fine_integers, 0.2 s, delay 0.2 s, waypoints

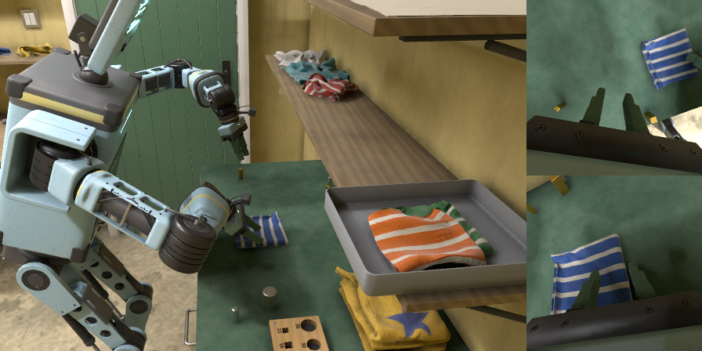R 498 -75 845, 70 11 -71, 3 -99 -13, 46. L 476 206 978, 31 -18 -93, -49 -87 0, 30. Base. Camera 401 -1119 1600, 10 88 -47, 99 -11 0
49847,-7524,84487,-27873,367,-11364,4571,47647,20568,97814,29017,-7671,5321,2987,0,0,0

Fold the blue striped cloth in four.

49944,-7626,84084,-27840,362,-11408,4571,47441,20984,98109,28839,-7885,5453,2987,1,-26,-1
